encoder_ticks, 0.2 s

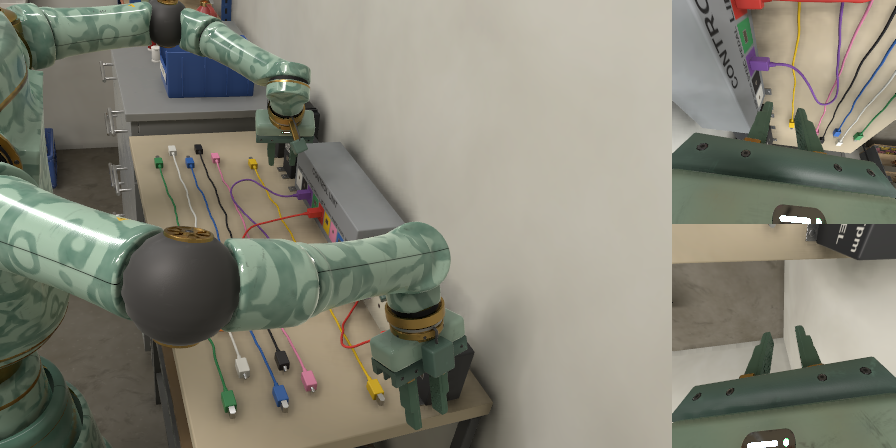R joints 117 55 -124 84 -123 85 -96, 568 -458 109, 18 -29 -94, 97 23 11, 32. L joints 101 26 -100 83 -144 118 -85, 571 202 115, 12 36 -92, -98 21 -4, 32. Torso joints 308. Base. Camera 211 -872 705, 36 76 -54, 93 -35 12
3375,2672,640,3006,652,3016,951,32,3197,2342,915,2992,413,3392,1086,32,308,0,0,2048

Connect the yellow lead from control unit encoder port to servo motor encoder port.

3376,2671,640,3007,651,3017,952,32,3197,2344,916,2991,414,3391,1085,32,308,0,44,2048
